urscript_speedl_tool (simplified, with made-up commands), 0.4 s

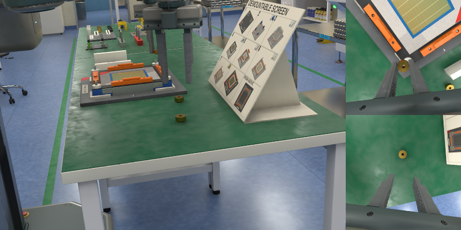R -8 255 995, 0 100 0, 97 0 -23, 46. L -78 284 1535, 1 100 0, -96 1 28, 26. Base. Camera 385, -2 33 94, 100 7 0

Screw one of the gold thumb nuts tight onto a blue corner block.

right: speedl(in_tool([0.000, 0.000, 0.000, 0.00, 0.00, 0.00]), a=5)
right: rq_move(163)
left: speedl(in_tool([0.000, 0.000, 0.005, -0.01, -0.02, -0.04]), a=5)
left: rq_move(254)
set_base([0.000, 0.000, 0.000])
